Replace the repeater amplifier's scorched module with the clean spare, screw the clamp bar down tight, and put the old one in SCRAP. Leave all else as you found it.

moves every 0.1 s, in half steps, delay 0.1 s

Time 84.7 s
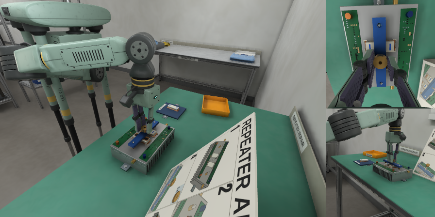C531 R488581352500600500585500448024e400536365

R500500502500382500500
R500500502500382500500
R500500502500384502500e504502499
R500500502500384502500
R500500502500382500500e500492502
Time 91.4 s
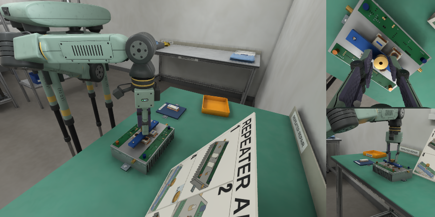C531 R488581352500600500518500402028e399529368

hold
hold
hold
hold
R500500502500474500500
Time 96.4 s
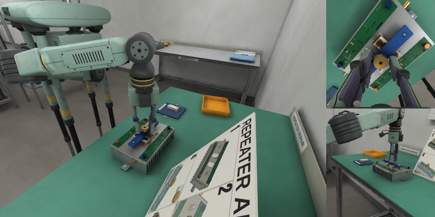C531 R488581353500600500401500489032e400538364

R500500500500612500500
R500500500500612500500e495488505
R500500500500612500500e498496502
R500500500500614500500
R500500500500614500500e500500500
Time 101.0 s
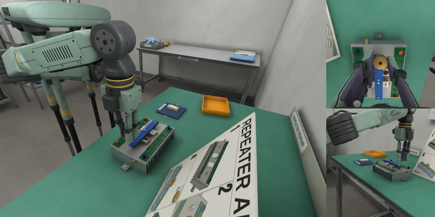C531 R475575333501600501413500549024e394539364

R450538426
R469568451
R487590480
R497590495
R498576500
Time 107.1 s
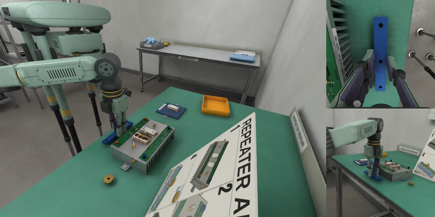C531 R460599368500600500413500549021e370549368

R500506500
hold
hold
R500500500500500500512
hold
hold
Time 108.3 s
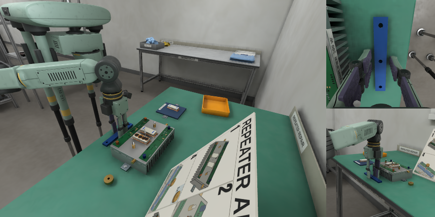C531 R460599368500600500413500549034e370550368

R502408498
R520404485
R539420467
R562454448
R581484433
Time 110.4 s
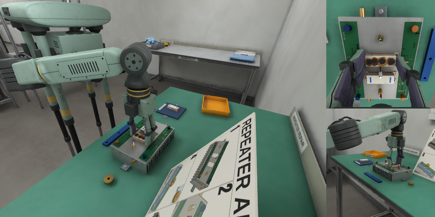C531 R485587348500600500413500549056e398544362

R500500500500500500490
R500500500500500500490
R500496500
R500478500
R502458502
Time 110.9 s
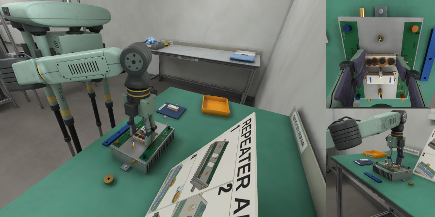C531 R485587348500600500413500549055e398543362

R516440514500498500500
R536434531
R561458551500496502500
R578488564500496502500
R586506573500494500500
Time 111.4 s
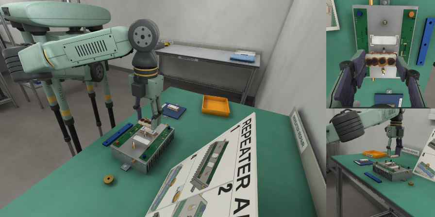C531 R492574354500600500412500548055e406537364

R586508575500494498500
R586506575
R585506571500496498500
R585506571500494500500
R586506573500494500500
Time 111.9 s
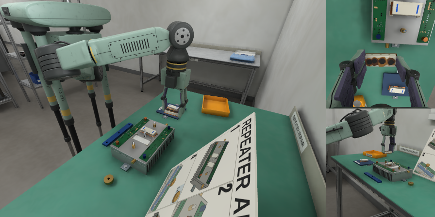C531 R514575373500600500410500544055e427535367

R584506573498494498500
R582506573498496498500
R586506575500496498500
R586508573500494498500
R586510573500494498500
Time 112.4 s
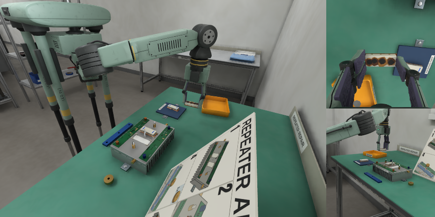C531 R534577391499600500409499540055e450535377

R583512571500496498500
R584518573500496498500
R583526571498496498500
R583530571498496498500
R579530566500496498500
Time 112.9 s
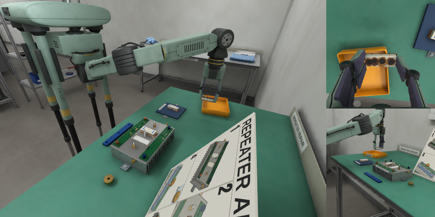C531 R558581412499600500407499536055e472539394

R567528554500496498500
R551522542
R527512522
R509504507
hold
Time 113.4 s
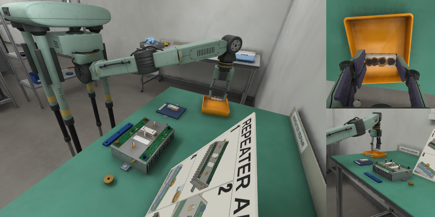C531 R573587425500600500406500534055e486544412

R500500498500500500500
hold
hold
R500518500
R498536502
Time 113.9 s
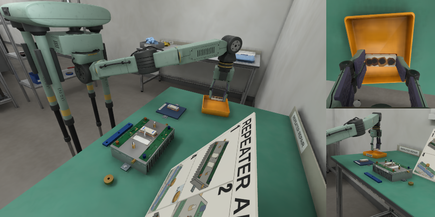C531 R573587425500600500406500534055e486544412

R498546502
R498540502
R500530500
R500522498
R500510500
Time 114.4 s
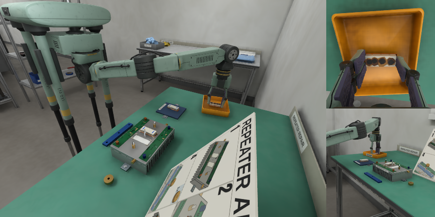C531 R573597426500600500406500534055e485548409

hold
hold
R500500500500500500513
hold
hold
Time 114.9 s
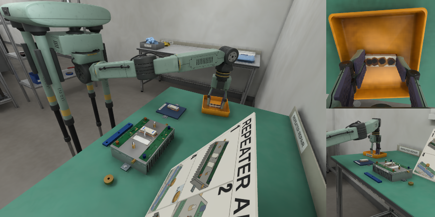C531 R573598426500600500406500534058e485549408

hold
hold
hold
R500488500
R500464500
R482446497500502500500
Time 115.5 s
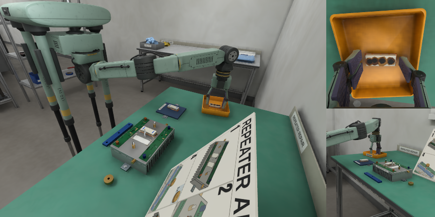C531 R573597426500600500406500534068e485548409

R453442493500506500500
R425460487500510500500
R407482486500512500500
R395498485500514502500
R393502484502516502500
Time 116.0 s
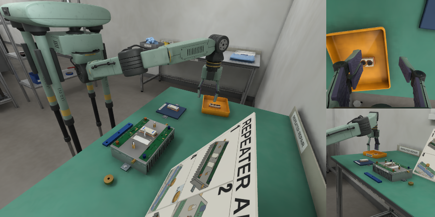C531 R557587423501600499409501540068e474541396

R393502484502516502500e415480431
R393504482502514502500e414480439
R393502484502514502500
R393504484502514502500
R407510486502512502500
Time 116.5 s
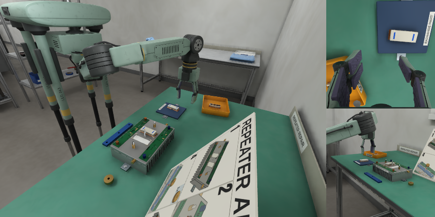C531 R529587419501600499415502552068e452536377

R431520490502510502500
R460522494
R484514498
hold
R500500500500502502500
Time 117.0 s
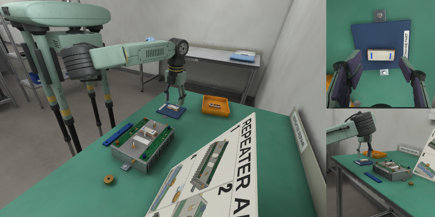C531 R517591417501600500418501557068e439536371

hold
hold
R500518500
R500534500
R500534500
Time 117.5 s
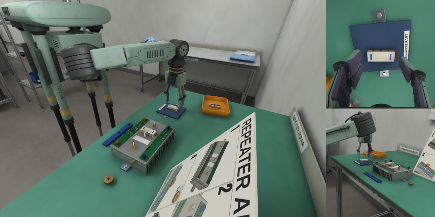C531 R517593417500600500418500558068e439536371

R500522502
R498510502
hold
R500500498
hold
hold
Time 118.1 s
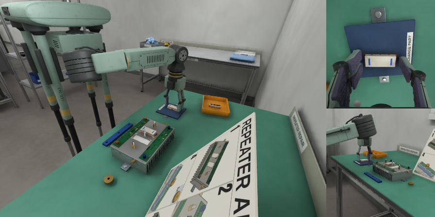C531 R517597417500600500418500558068e439538370

hold
R500500500500500500460
R500500500500500500460
R500500500500500500460
R500500500500500500460
R500500500500500500460
R500500500500500500490
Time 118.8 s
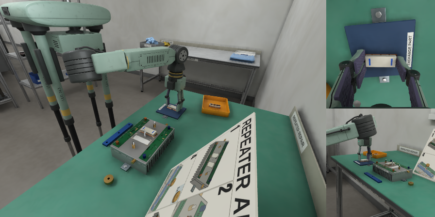C531 R517597417500600500418500558056e439538370

R500500500500500500490
R500500500500500500490
R500492500
R500480500
R494462485
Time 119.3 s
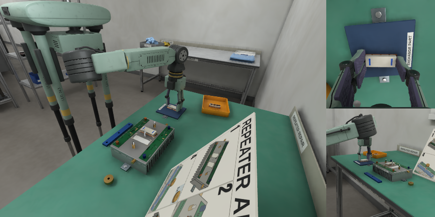C531 R517597417500600500418500558055e439538370

R480448459500498500500
R469438437
R464436428502498500500
R465440424500496502500
R463450420
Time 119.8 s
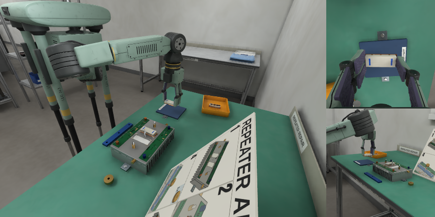C531 R512585407501600500418501557055e429534368

R458462413500496502500
R457478409500496500500
R457490407
R455496405498496502500
R453498404500496502500
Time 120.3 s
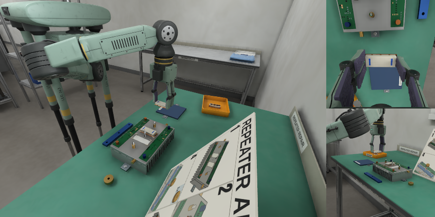C531 R501575383501600500416500554055e415535365

R455500405500496500500
R455500407498496500500
R455500405498496500500
R461512418
R469530433500498502500
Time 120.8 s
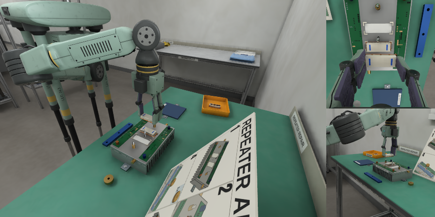C531 R490575358501600500414500550055e403539363

R482542459
R492542483e486514498
R498532498e488500502
hold
hold
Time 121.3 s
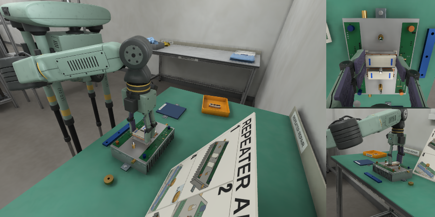C531 R485584348500600500413500550055e399543363

hold
hold
R500506500
R500512500
R500516500
R500516500
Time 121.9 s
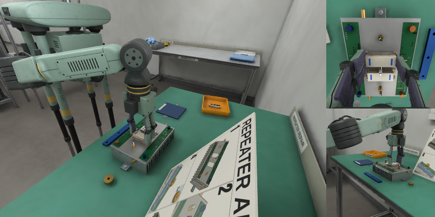C531 R485585348500600500413500550055e398543362

hold
R500504500
hold
hold
R500504500500500500511
hold
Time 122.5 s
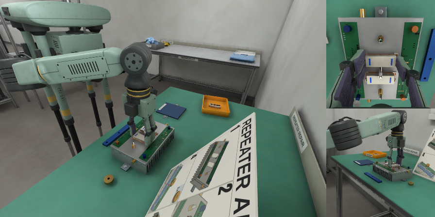C531 R485587348500600500413500550055e398544362

hold
hold
hold
hold
R500490500
R500476500
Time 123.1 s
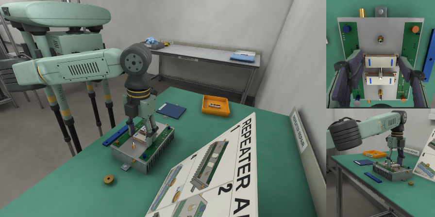C531 R485587348500600500413500550066e398544362

R491458509
R470444524
R447448543
R429472558
R419496567
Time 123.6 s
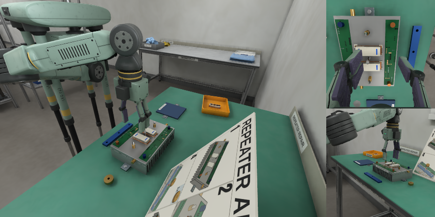C531 R479577352500600500413500550066e393539364

R415508570
R429530558
R452566539
R477584521
R491580509
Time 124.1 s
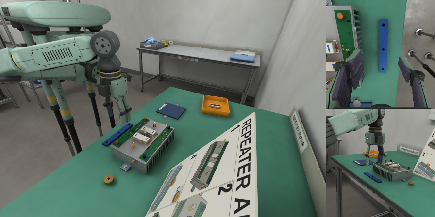C531 R460585368500600499413501550066e373542369

R498552502502498500500
R500524500
R500506500
hold
hold
R500516500500500500472
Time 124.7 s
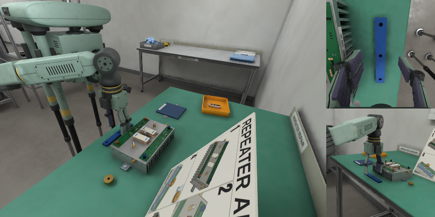C531 R460594368500600500413500549066e371548368

R500532500
R500534500
R500522500
R500510500
hold
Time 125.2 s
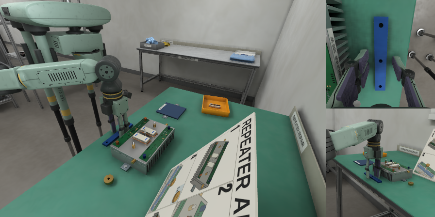C531 R460600368500600500413500549040e370551368

hold
hold
R500500500500500500462
hold
hold
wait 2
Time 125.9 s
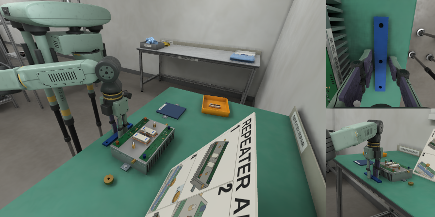C531 R460600368500600500413500549027e370552368

hold
hold
hold
hold
hold
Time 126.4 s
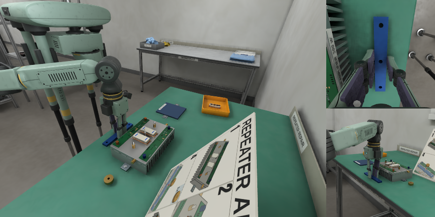C531 R460600368500600500413500549022e370552368

R500490500
R500474500
R500458500
R500450500
R500440500
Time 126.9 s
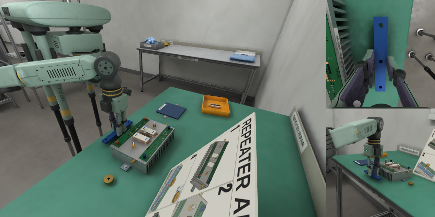C531 R460596368500600500413500549021e371549368

R502424498
R518420490
R542434476
R564454463
R577480457
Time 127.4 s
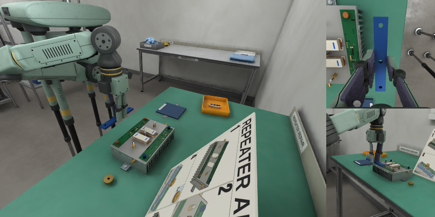C531 R464578366500600501413500549021e377540368

R582498453
R584504452
R571512458
R551522471
R529522482
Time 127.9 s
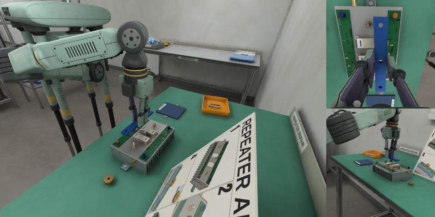C531 R484576355499600501413499549021e398538364

R511512494
hold
hold
hold
hold
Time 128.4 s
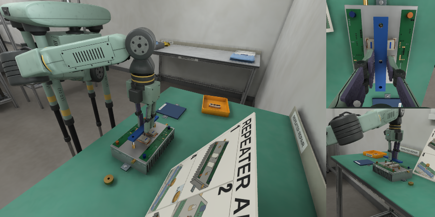C531 R488579353500600500413500549021e401539363

R500504500500502500500
R500510500
R500518500
R500522500
R500522500
R500518500
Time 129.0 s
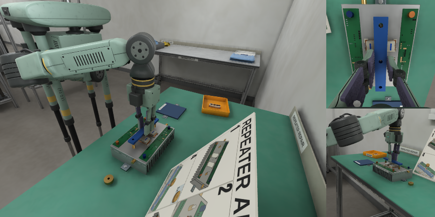C531 R488581353500600500413500550021e400541363

R500512500
hold
hold
R500500500500500500520
hold
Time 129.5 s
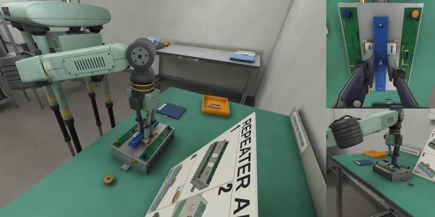C531 R488585353500600500413500550021e400542363

hold
hold
hold
hold
R500498500
R500484500
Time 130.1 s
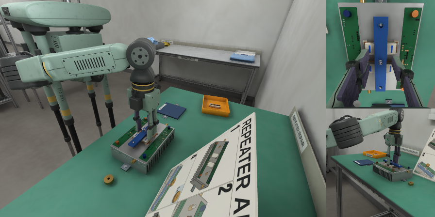C531 R488585353500600500413500550042e400542363

R499470496
R485460476500502500500
R469460451500504500500
R452474430500506500500
R447492422500506500500
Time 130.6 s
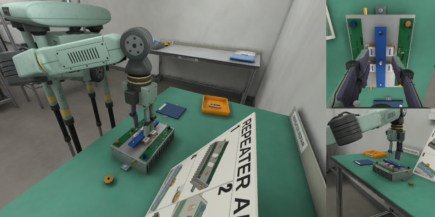C531 R485577348500600500414500551042e399539364

R445502417500506500500
R442502415500506502500
R443504417500506502500
R449514422498504500500
R460544440498504500500
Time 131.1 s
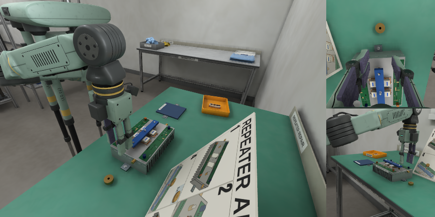C531 R471576326500600501417499555042e393541364

R477572466
R492576487
R499560496
R500532502
R502510502
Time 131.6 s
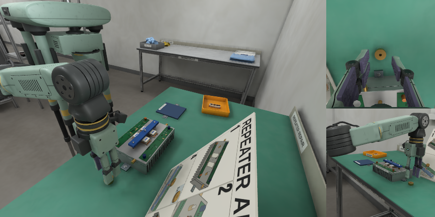C531 R465591317500600500418500557042e389548362

hold
hold
R500522500
R502542500
R502542500
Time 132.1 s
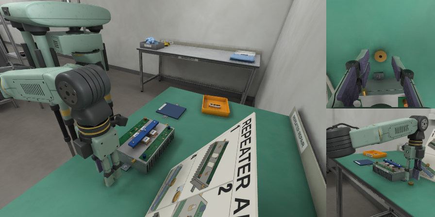C531 R465594318500600500418500557042e388550362

R502526500
hold
R498502500
hold
hold
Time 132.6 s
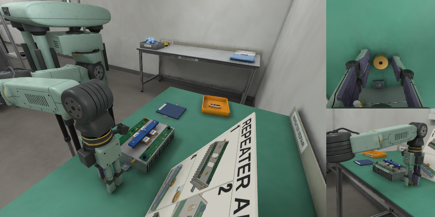C531 R465600318500600500418500557042e388553362

R500500500500500500460
R500500500500500500460
R500500500500500500460
hold
hold
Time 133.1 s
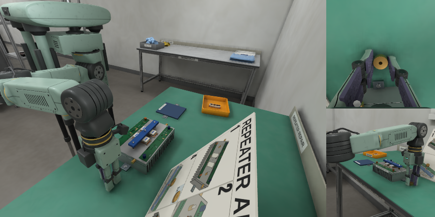C531 R465600318500600500418500557027e388553362

hold
hold
hold
hold
R500490500
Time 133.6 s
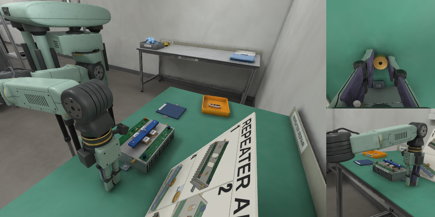C531 R465600318500600500418500557024e388553362

R500472500
R500440500500502500500
R502414502500504500500
R510402514500504500500
R520410529500504500500
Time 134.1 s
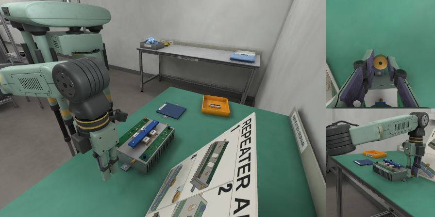C531 R465586318500600500419500558024e389547363

R537442554500504502500
R550472576500504500500
R560492590500504500500
R560496588502504500500
R558498587502504500500
